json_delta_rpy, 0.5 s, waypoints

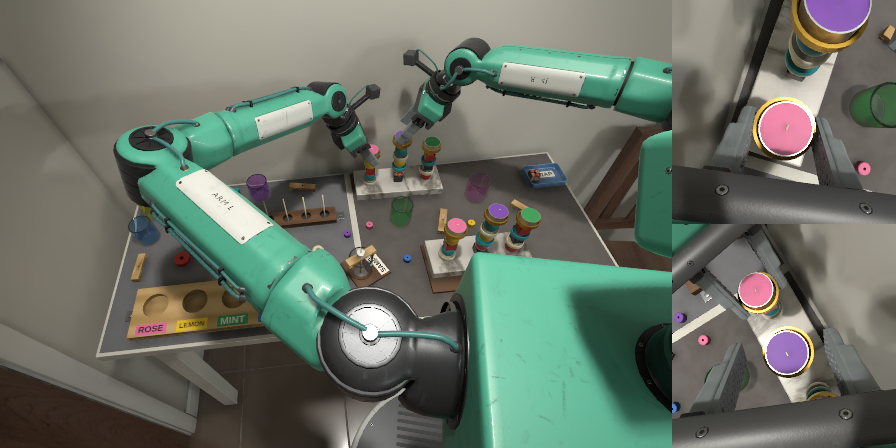R 649 225 199, 6 49 -87, 99 -13 0, 64. L 633 300 127, 19 -46 -87, -92 -38 0, 45. Base. Camera -59 250 788, 57 13 -81, 15 -99 -4

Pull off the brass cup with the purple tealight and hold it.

{"right": {"position": {"x": 0.0, "y": 0.0, "z": -32.0}, "rotation": {"roll": 0.2, "pitch": 0.0, "yaw": 0.2}}, "left": {"position": {"x": 0.1, "y": 0.0, "z": 1.9}, "rotation": {"roll": 0.1, "pitch": -0.1, "yaw": 0.0}, "grip": 0.30}, "base": {"forward": 0.0, "left": -0.1, "turn_left": -0.1}}
